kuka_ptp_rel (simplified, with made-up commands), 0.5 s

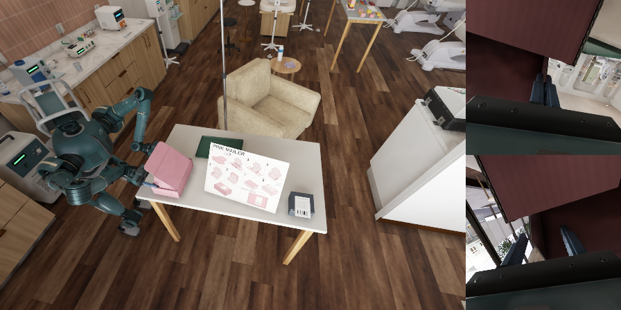R joints 114 22 -127 131 -164 97 131, 500 -97 969, 99 -6 -15, 7 99 8, 62. L joints 125 13 -136 131 -156 93 144, 497 100 969, 98 7 -16, -9 99 -8, 2. Torso joints 287. Base. Camera 1034 -628 1929, -14 63 -76, 98 21 0

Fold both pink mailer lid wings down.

R: PTP_REL {A1 3.73, A2 3.44, A3 6.65, A4 3.77, A5 14.71, A6 -4.50, A7 -5.67}
R: GRIP(62.8)
L: PTP_REL {A1 -0.19, A2 -0.03, A3 -0.06, A4 -0.01, A5 -0.15, A6 0.14, A7 0.08}
L: GRIP(0.0)
SET_torso({t1 1.1})
